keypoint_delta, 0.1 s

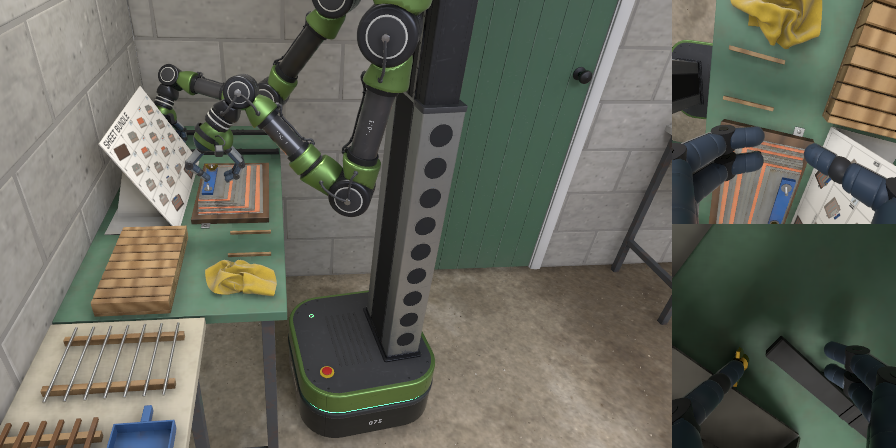R -540 755 1564, 5 100 7, 55 -8 83, 75, tips 0 -47 145, 12 45 146, -12 45 146. L -267 604 1073, 0 100 0, -96 -1 -27, 33, tips 0 25 129, 12 -24 131, -12 -24 130. Base. Camera 1583, 3 56 83, 100 -5 0

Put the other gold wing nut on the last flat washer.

R490501516502500507497500499t500501500i500500500m500500500 L499500500505500502497500499t500500500i500500500m500500500 B500500500
